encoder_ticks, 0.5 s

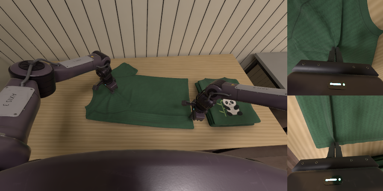R joints 74 57 -113 97 -54 -13 -136, 407 -299 32, 0 0 -100, 99 -12 0, 3. L joints 76 21 -110 50 -62 5 81, 584 214 45, 0 1 -100, 67 75 0, 2. Torso joints 839. Base. Head 0 58. Camera 126 -1 735, 53 0 -85, 0 -100 0
2890,2698,759,3153,1434,1898,506,3,2911,2289,793,2616,1343,2107,2968,2,839,0,0,2048,2046,2708

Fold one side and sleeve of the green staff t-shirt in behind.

2886,2686,761,3130,1438,1907,499,5,2891,2224,786,2490,1345,2150,2953,1,839,0,0,2048,2045,2707
